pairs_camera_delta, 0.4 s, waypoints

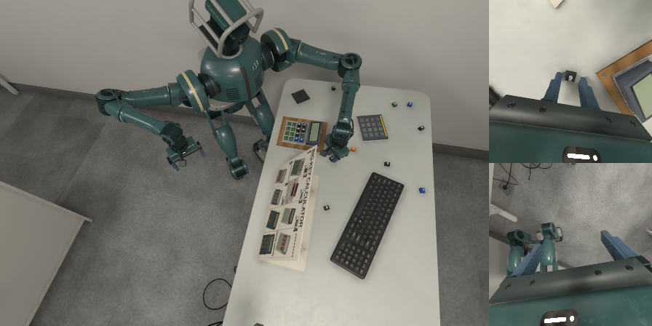R -229 -8 1109, 12 46 88, -87 48 -13, 110. L 404 -30 1211, 12 45 88, -43 -78 46, 32. Base. Camera 1134, -12 -45 -88

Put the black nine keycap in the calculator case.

R: position x=+0 y=+0 z=+0 | L: position x=+1 y=+4 z=+7 rotation rx=-0.1 ry=+0.0 rz=+0.0 grip=-14 | base forward=+0 left=+0 turn_left=+0.0
